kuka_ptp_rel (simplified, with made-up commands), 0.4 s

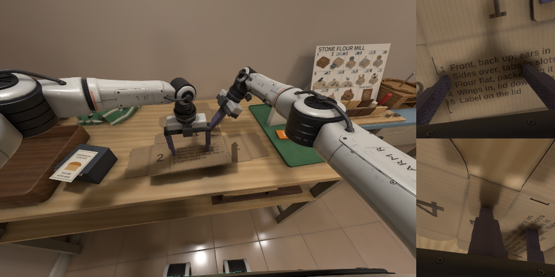R joints 85 0 -98 13 -51 81 -100, 633 -40 31, -7 53 -84, -95 -28 -10, 0. L joints 96 13 -106 76 -81 77 -114, 515 49 15, 1 0 -100, 10 -100 0, 127. Torso joints 289. Base. Head -3 46. Camera 148 -4 460, 69 -4 -72, -5 -100 0

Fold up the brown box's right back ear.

R: PTP_REL {A1 2.93, A2 5.83, A3 -4.93, A4 11.51, A5 3.36, A6 -3.17, A7 4.85}
R: GRIP(0.3)
L: GRIP(128.0)
